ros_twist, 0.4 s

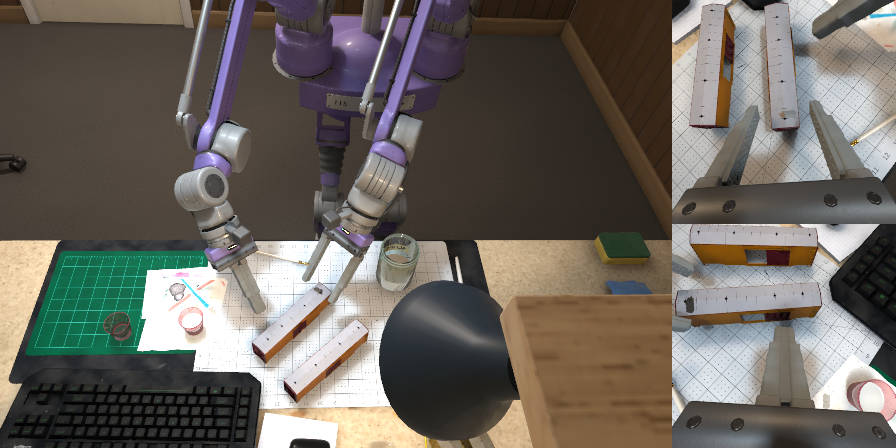R 657 -262 59, 53 38 -76, 58 -81 0, 0. L 620 -144 67, 43 -42 -80, -70 -71 0, 57. Camera 1139 -176 916, -62 6 -78, 4 100 5

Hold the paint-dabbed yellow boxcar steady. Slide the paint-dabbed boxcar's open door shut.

right_twist: {linear: {x: 0.027, y: 0.027, z: -0.056}, angular: {x: 0.00, y: 0.00, z: 0.00}}
right_gripper: {position: 0.000}
left_twist: {linear: {x: 0.014, y: -0.013, z: -0.083}, angular: {x: -0.01, y: 0.00, z: 0.00}}
left_gripper: {position: 0.052}
